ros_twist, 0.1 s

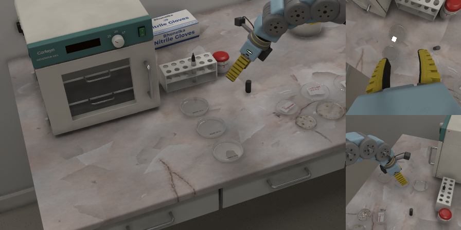R 555 334 168, 28 38 -88, 65 -75 -12, 69. Base. Camera -634 901 1135, 73 -22 -65, -34 -94 -7

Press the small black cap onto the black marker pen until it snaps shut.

twist: {linear: {x: 0.097, y: -0.161, z: -0.110}, angular: {x: 0.31, y: -0.54, z: 0.00}}
gripper: {position: 0.066}
cmd_vel: {linear: {x: 0.000, y: 0.000}, angular: {z: 0.00}}
